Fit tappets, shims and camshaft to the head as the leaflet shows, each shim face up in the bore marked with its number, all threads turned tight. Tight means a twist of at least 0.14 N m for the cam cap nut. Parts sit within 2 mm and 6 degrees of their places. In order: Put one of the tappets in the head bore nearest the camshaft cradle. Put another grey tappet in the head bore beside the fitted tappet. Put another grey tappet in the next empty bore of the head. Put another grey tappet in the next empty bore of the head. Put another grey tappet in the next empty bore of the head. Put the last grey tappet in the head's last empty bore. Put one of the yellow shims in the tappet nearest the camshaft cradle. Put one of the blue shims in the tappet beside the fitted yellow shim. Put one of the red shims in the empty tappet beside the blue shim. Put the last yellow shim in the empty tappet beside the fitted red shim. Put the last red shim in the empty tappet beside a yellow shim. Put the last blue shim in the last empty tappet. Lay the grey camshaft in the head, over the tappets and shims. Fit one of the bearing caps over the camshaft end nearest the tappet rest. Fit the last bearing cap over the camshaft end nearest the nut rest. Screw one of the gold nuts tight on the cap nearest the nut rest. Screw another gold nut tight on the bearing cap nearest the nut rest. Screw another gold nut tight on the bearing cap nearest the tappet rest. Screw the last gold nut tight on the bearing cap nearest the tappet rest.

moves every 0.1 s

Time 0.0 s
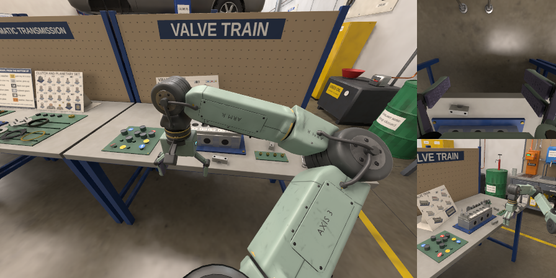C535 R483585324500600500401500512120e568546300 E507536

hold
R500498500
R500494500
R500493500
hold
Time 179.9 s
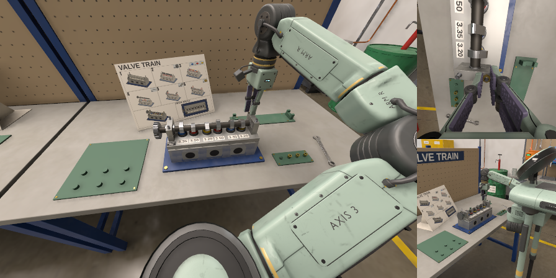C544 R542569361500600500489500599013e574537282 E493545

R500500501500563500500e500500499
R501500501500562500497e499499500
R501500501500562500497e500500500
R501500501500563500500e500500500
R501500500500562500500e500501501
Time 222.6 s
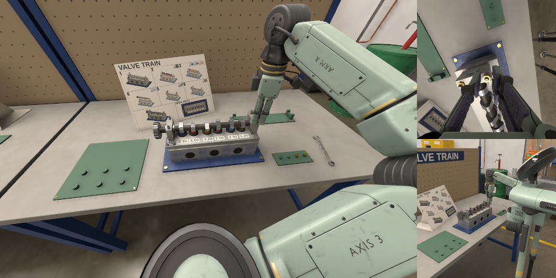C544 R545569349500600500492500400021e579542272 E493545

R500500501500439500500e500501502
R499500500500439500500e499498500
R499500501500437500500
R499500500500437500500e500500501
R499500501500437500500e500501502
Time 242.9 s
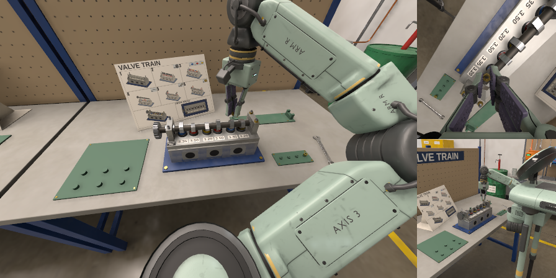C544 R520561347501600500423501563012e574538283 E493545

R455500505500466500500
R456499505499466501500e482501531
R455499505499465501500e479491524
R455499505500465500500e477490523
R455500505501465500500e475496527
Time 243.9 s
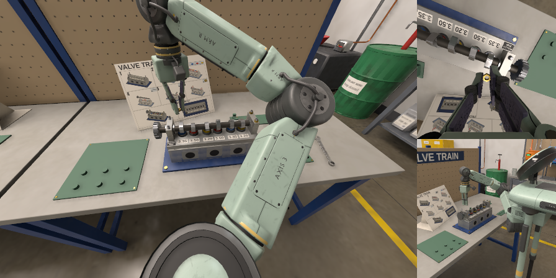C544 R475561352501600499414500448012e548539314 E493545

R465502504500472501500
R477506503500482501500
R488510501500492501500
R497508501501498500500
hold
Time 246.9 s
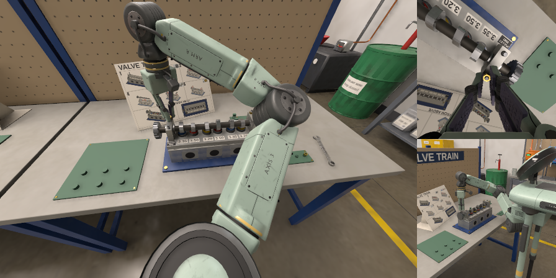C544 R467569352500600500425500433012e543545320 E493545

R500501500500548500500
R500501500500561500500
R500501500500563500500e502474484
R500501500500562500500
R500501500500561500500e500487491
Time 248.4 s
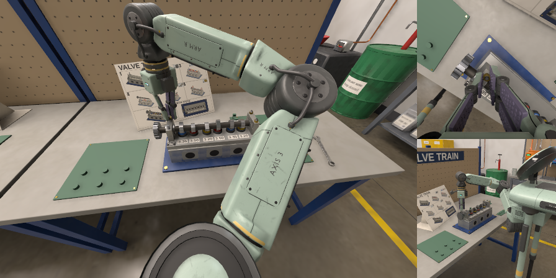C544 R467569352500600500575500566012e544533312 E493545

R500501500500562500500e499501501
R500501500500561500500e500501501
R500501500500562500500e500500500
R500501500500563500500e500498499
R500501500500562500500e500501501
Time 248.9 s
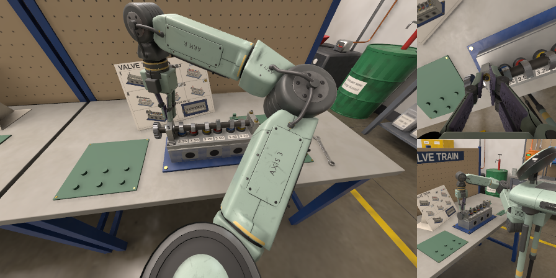C544 R467569352500600500593500463012e544533312 E493545

R500501500500561500500e500504502
R500501500500561500500e500499499
R500501500500559500500e500495496
R500501500500537500500
R500501500500514500500
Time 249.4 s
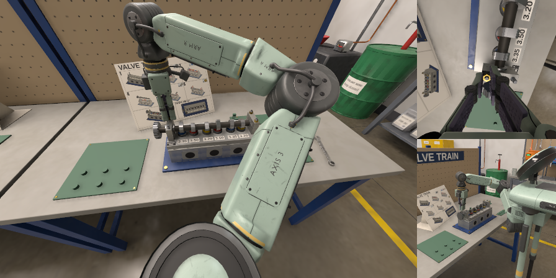C544 R467569352500600500523500403012e544532312 E493545

hold
hold
R500501500500500500510
hold
hold
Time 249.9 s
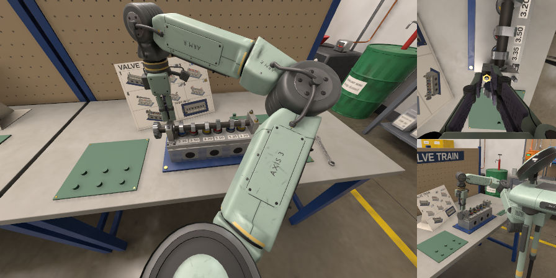C544 R467569352500600500520500402019e544531311 E493545

hold
R500499500500496500500
R501499500500476500500e500513509
R501499501500453500500
R500500502500440500500
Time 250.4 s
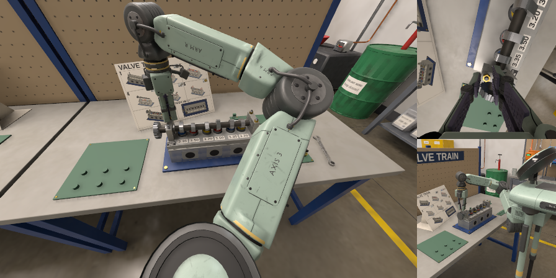C544 R467569352500600500540500408022e545536314 E493545

R499500501500438500500
R499500500500437500500e498512508
R499500500500437500500e498505504
R499500500500438499500e499500501
R499500500500439500500e499498500
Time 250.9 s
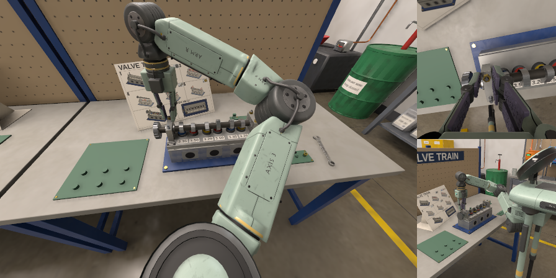C544 R467569352500600500600500505022e543542318 E493545

R499500500500439500500e499501501
R500500499500439500500e500499499
R499500499500439500500e499501501
R499500499500437500500e501499499
R500500499500437500500e500500500
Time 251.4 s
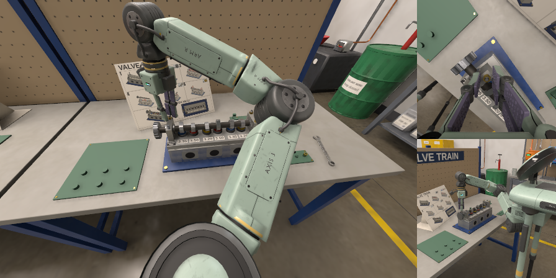C544 R467569352500600500543500590022e543542318 E493545

R500500499500437500500e500501500
R500500498500438500500e501499499
R500500499500437500500e501499499
R501500499500437500500e501498499
R501500499500437500500e501499499
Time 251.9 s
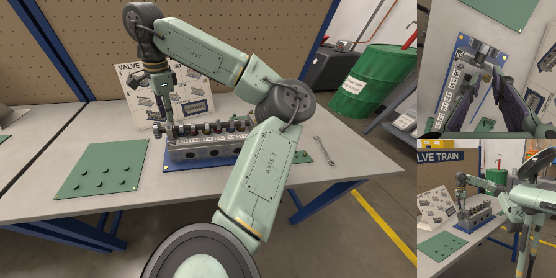C544 R467569351500600500438500579022e544541318 E493545

R501500500500439500500e501502500
R502500500500438500500e501500499
R502500500500439500500e500502501
R501500500500438500500e500499500
R501500500500438500500e500500500
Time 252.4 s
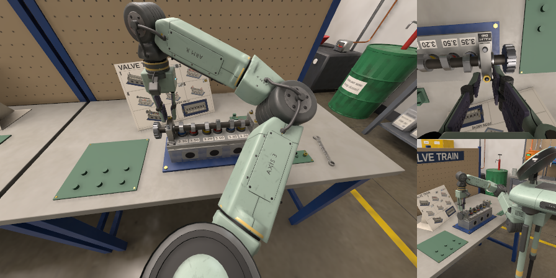C544 R467569351500600500401500483022e544542318 E493545

R501500501500441500500e500499500
R501500501500462500500
hold
hold
hold
R500500499500500500488
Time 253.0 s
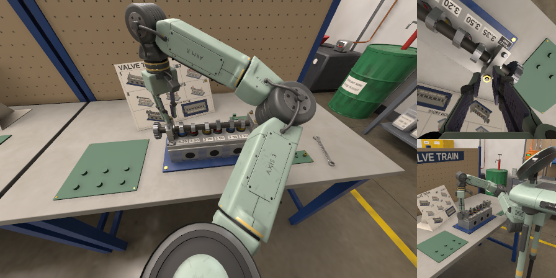C544 R468569352500600500425500433022e544543318 E493545

hold
hold
hold
hold
hold
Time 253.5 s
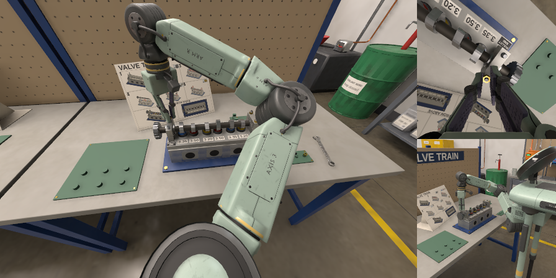C544 R468569351500600500426500433013e544543318 E493545

R499500500500513500500
R499500500500536500500
R499500500500555500500e502476485
R499500500500562500500
R499500500501562499500e499483489
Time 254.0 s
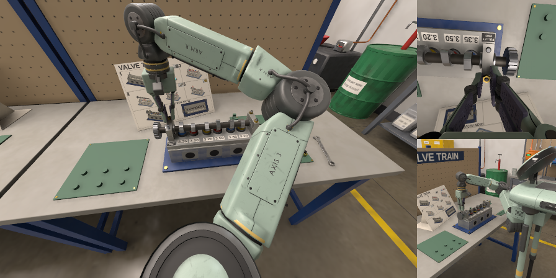C544 R467569351500600500400500492013e545535313 E493545

R499500500500561499500e499494497
R499500500500561500500e499498499
R499500501500562500500e500501501
R499500501500561500500e499503502
R500500501500561500500e500499500
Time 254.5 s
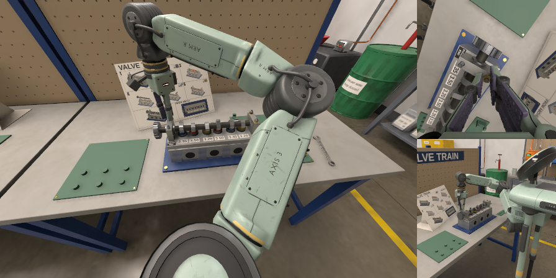C544 R467569351500600500447500585013e544533313 E493545

R500500501500561500500e500500500
R500500501500562500500e500500500
R500500501500562500500e499500500
R500500500500562499500e500502502
R501500500500563499500e500499500
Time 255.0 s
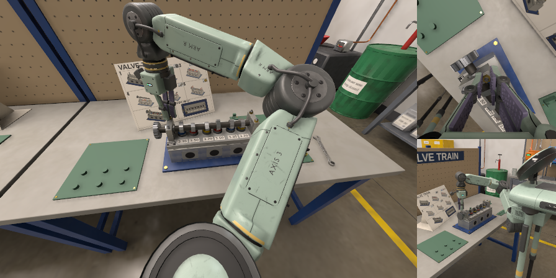C544 R467569352500600500550500587013e544533313 E493545

R501500500500562500500e500498499
R501500500500563500500e501501500
R501500500500562500500e500499499
R501500499500562500500e500499499
R501500499500562500500e500502501
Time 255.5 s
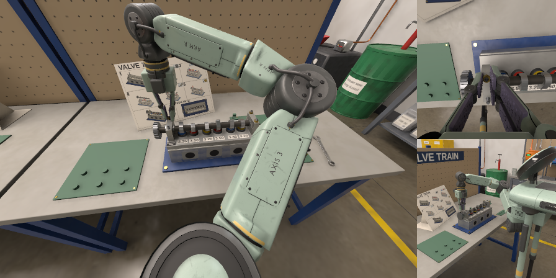C544 R467569353500600500600500495013e544533312 E493545

R501500499500561500500e500501501
R500500499500561500500e500500500
R500500499500563500500e500499499
R500500499500562500500e501497497
R500500499500550500500
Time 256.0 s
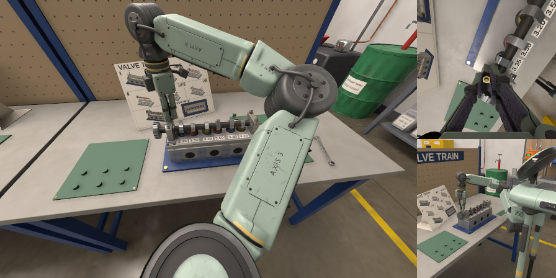C544 R468569352500600500543500410013e545533312 E493545

R500500499500526500500
R499500500500507500500
hold
hold
R500500500
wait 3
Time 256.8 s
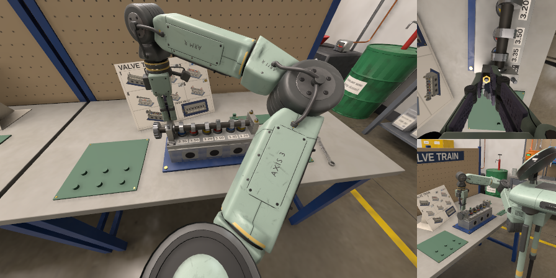C544 R468569352501600500521500402013e545531311 E493545

R500500500500500500510
R500500500500500500508
hold
hold
R500500500500491500500
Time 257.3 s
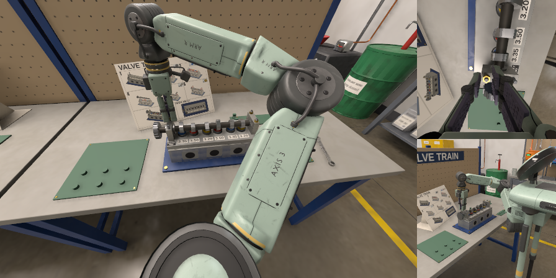C544 R468569352501600500521500402021e545531311 E493545

R499500501500469500500
R499500501500448500500
R499500501500440500500
R499500500499439500500e496526517
R498500500499439500500e496516511
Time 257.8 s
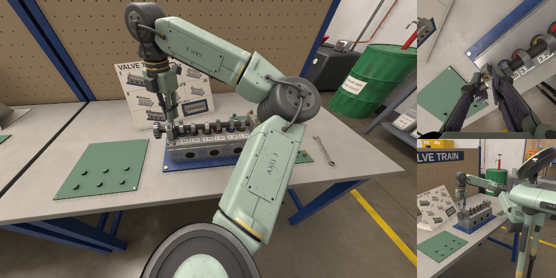C544 R467569352500600500591500458021e544540317 E493545

R498501501500438500500e498509506
R499500500501439500500e500499500
R499500499500437500500e499500501
R500500499500439499500e499499500
R499500499500437500500e499499500
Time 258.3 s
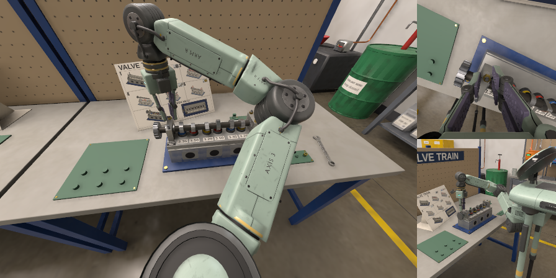C544 R467569352500600500579500561021e543542318 E493545

R499500499500438500500e499501501
R500500499500439500500e501499499
R500500499500439500500e500502501
R500500499500438500500e501499499
R500500499500438500500e501496497
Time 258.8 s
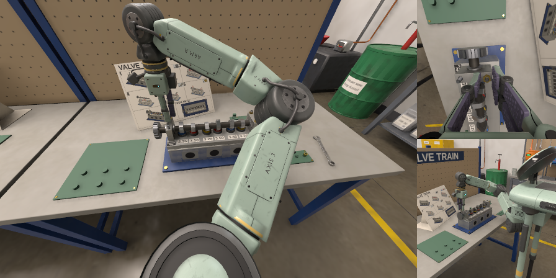C544 R466569352500600500483500599021e543542318 E493545

R501500499500437500500e501499499
R501500499500437500500e501499499
R501500500500437500500e501502501
R501500500500439500500e500500500
R501500500500438500500e501500499
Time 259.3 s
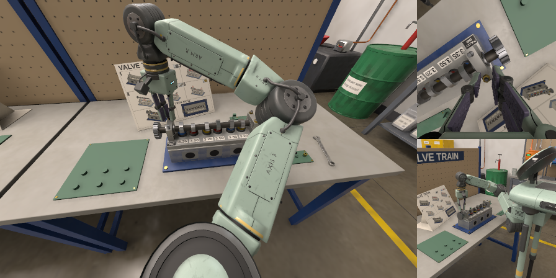C544 R467569351500600500409500541021e544542318 E493545

R502500500500437500500e500502501
R502500500500438499500e500500500
R501500500500438499500e499504503
R500500501500448500500
R500500501500470500500
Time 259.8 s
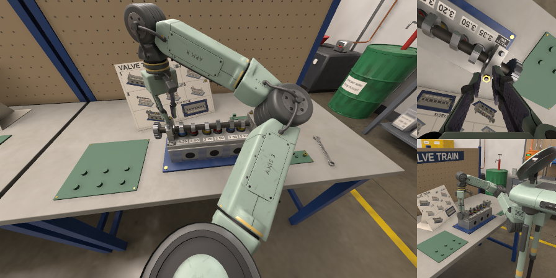C544 R468569351500600500420500440021e544544319 E493545

R500501500500490500500
R500500499500499500500
hold
R500500501500500500489
hold
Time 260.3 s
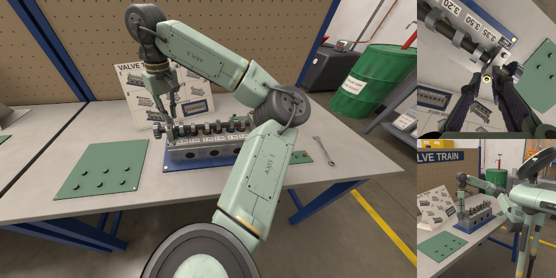C544 R468569352500600500426500433020e544545320 E493545

hold
hold
hold
hold
R500500500500509500497
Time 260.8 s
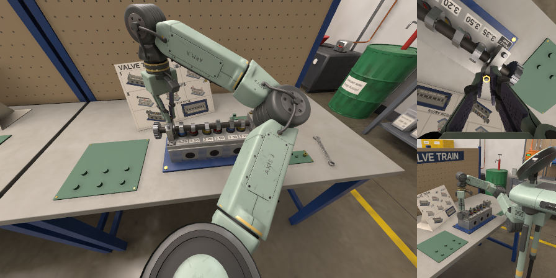C544 R467569352500600500425500434013e544545320 E493545

R500500499500532500497
R500500499500552500497e503478487
R499500499500560500497
R499500499500562500497
R499500500500562500497e500481488
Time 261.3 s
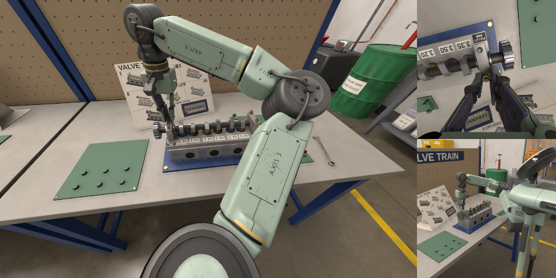C544 R467569351500600500402500520013e545536314 E493545

R499500500500561500506e499488493
R499500500500562500500e499498499
R499500500500562500500e499502502
R499500500500562500500e499501501
R499500500500562500500e500501501
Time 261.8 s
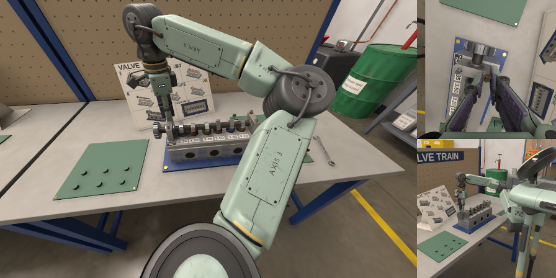C544 R467569352500600500472500596013e544533313 E493545

R500500500500562500500e500500500
R500500501500562500500e500498499
R500500501500562500500e500501500
R500500501500562500500e500503502
R500500501500561500500e500499499
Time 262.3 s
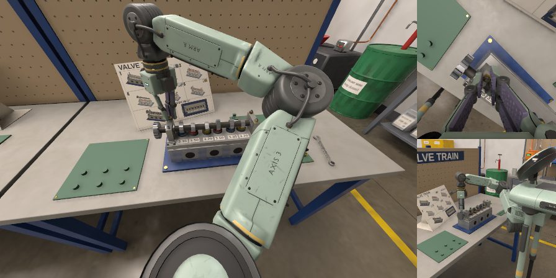C544 R467569352500600500572500569013e544534313 E493545

R500500500500561500500e501499499
R501500500501562500500e501501500
R501500500500562500500e501500499
R501500500500563500500e500500500
R501500500500563500500e500499499
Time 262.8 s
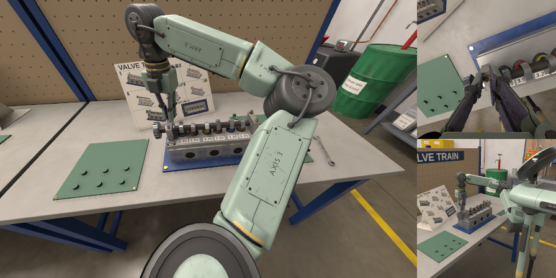C544 R467569352500600500594500467013e544533313 E493545

R501500500500561500500e501499499
R501500500500561500500e501502501
R501500499500561500500e500496497
R500500499500554500500e500495497
R500500500500532500500
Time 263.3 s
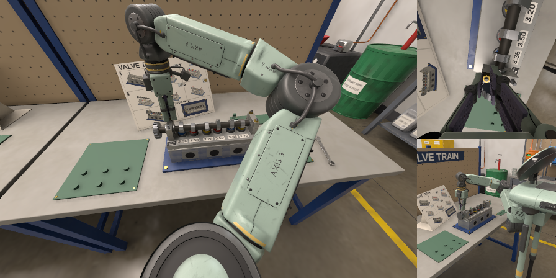C544 R468570352500600500524500403013e545532312 E493545

hold
hold
R500500500500500500510
R500500500500500500508
hold
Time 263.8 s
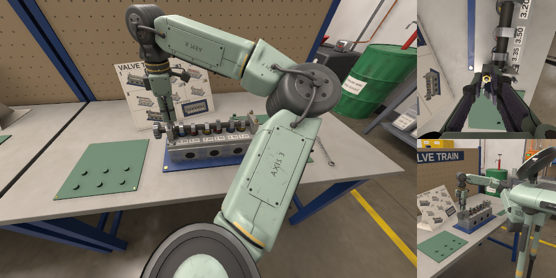C544 R468570352500600500520500402020e545532311 E493545

hold
R500500500500498500500
R500500500500480500500
R500500501500457500500e498520514
R499500501500443500500
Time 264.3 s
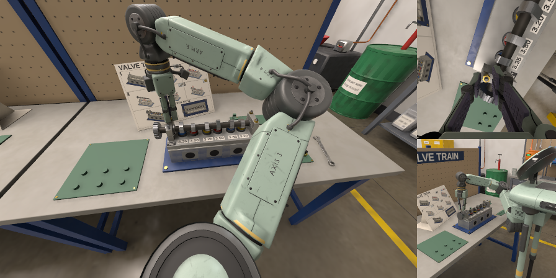C544 R468569352500600500556500417021e545536314 E493545

R499500501500439500500
R499500500500439500500e497512508
R499500500500439500500e497506505
R499500500500437499500e498500501
R499500500500438500500e498499501
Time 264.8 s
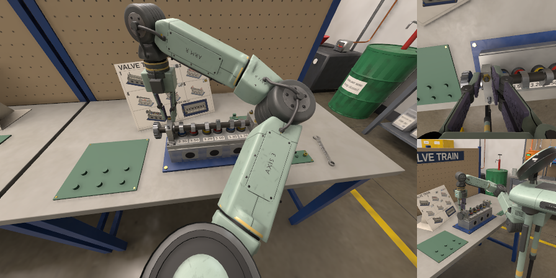C544 R467569352500600500600500500021e544542318 E493545

R499500500500438500500e500500500
R499500499500438500500e501499499
R499500499500438500500e500502501
R499500499500439500500e500499499
R500500499500439500500e500501500
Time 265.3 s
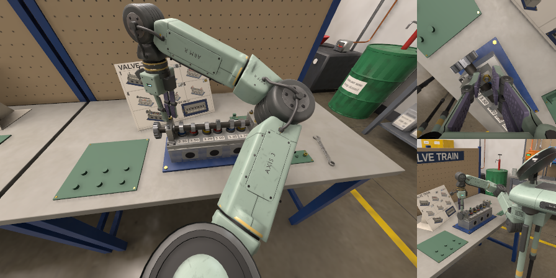C544 R467569352500600500545500589021e543542318 E493545

R500500499500439500500e501500499
R500500499500437500500e501500500
R500500499500438500500e500501501
R501500499500439500500e502499499
R501500499500438500500e502498498
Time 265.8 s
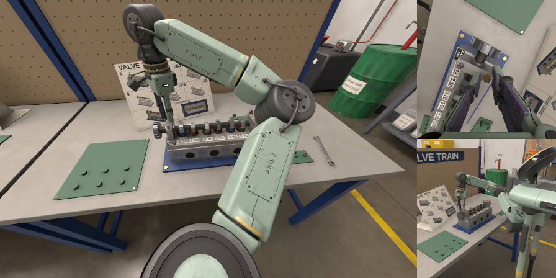C544 R467570351500600500435500576021e544542318 E493545

R501500499500437500500e502499498
R501500499500437500500e501499498
R502500500499437500500e500503501
R502500501500439500500e500500500
R501500501500438500500e500502501
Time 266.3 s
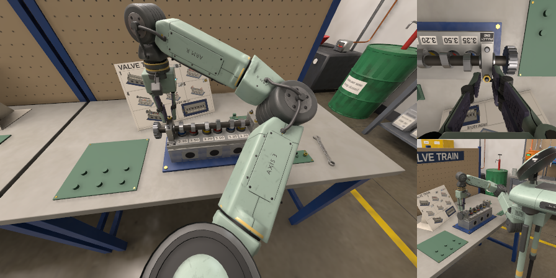C544 R467569351500600500403500477021e544542318 E493545

R501500501500439500500e501499499
R500500500500456500500
hold
R500500500500496500500
hold
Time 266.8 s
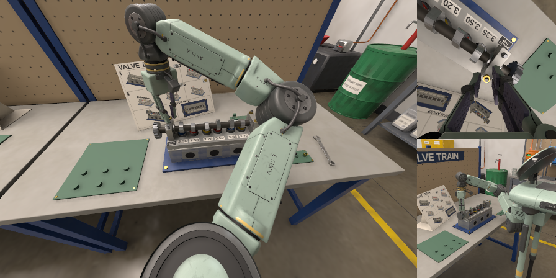C544 R468569352500600500426500433021e544543318 E493545

R500500500
R500500500500500500489
hold
R500500500
hold
hold
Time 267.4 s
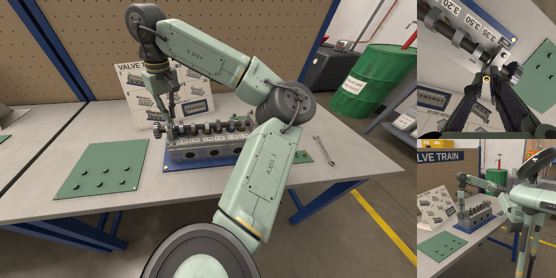C544 R468569351500600500426500433013e544543318 E493545

hold
R500500500500502500497
R500500500500520500497
R499500500500543500497e502480488
R499500499500558499497
